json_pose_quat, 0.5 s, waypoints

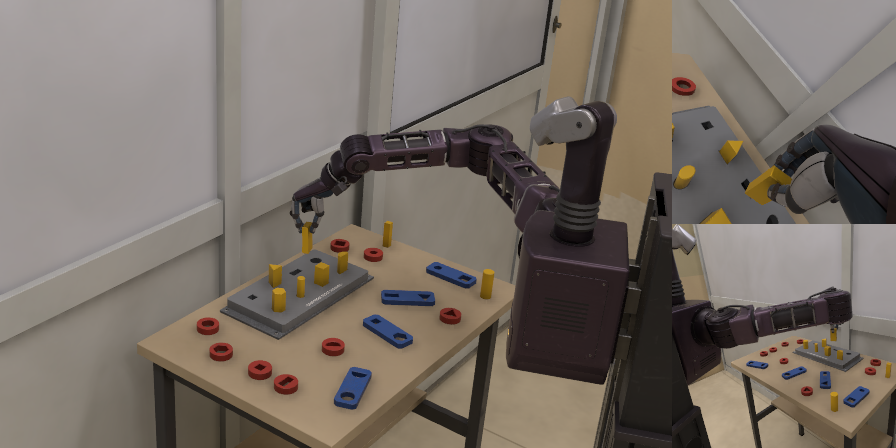R 568 -357 141, 0 1 -100, 99 -12 0, 8, tips 12 28 104, 20 48 106, 5 50 105, -8 35 48, -18 35 43. Base. Camera 111 1399 1051, 20 -87 -44, -97 -24 5
{"arm": {"position": [0.568, -0.357, 0.141], "rotation": [0.006, -0.748, -0.663, -0.004], "gripper": 0.008, "thumb": [0.012, 0.028, 0.104], "index": [0.020, 0.048, 0.106], "middle": [0.005, 0.050, 0.105], "ring": [-0.008, 0.035, 0.048], "little": [-0.018, 0.035, 0.043]}, "base": [0.000, 0.000, 0.000]}

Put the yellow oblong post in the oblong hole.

{"arm": {"position": [0.592, -0.367, 0.098], "rotation": [0.004, -0.851, -0.525, -0.005], "gripper": 0.000, "thumb": [0.014, 0.044, 0.099], "index": [0.018, 0.040, 0.103], "middle": [0.005, 0.043, 0.103]}}
